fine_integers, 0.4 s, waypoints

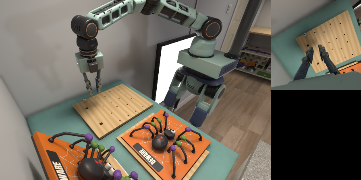R 664 -118 103, -3 -13 -99, -99 12 1, 24. Camera 848 439 486, -50 -66 -57, -80 60 2
66424,-11813,10349,20092,-22707,1230,2352

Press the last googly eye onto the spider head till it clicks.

69798,-19010,7434,19482,-22969,1666,2352
